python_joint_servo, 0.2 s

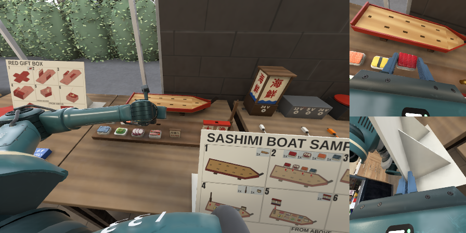R joints -47 116 17 82 -14 101 -96, 337 -363 907, -47 77 -44, 83 21 -51, 3. L joints 63 58 -73 123 -156 81 80, 524 265 854, 76 19 -62, 25 -97 0, 51. Torso joints 280. Base. Head 20 40. Camera 110 29 1218, 73 26 -64, 34 -94 0
right.servo_j([-0.828, 2.026, 0.292, 1.432, -0.237, 1.765, -1.667])
right.gripper.move(0.003)
left.servo_j([1.096, 1.018, -1.279, 2.155, -2.720, 1.417, 1.405])
left.gripper.move(0.051)
torso.move(0.280)
base.move(0.000, 0.000, 0.000)
head.move(0.346, 0.691)

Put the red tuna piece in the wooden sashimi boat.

right.servo_j([-0.834, 2.026, 0.294, 1.429, -0.230, 1.771, -1.670])
right.gripper.move(0.000)
left.servo_j([1.147, 1.032, -1.236, 2.117, -2.637, 1.404, 1.333])
left.gripper.move(0.040)
head.move(0.345, 0.690)
